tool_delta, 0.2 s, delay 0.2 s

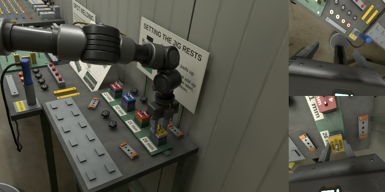R 117 609 741, 0 100 0, 85 0 53, 39. L -630 334 1094, 0 100 0, 79 0 -61, 110. Base. Camera 683, 5 53 84, 100 -10 0

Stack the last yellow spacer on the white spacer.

R500500500500500500511 L500500500
